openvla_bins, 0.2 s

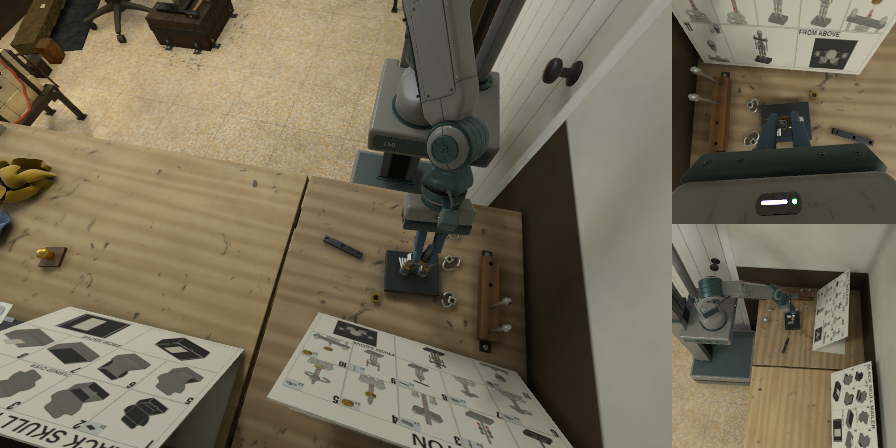R 169 60 586, -4 80 60, -99 -9 7, 18. Base. Camera 1526, -2 -42 -91

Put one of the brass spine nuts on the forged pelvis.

128 128 128 128 128 128 77 128 128 128
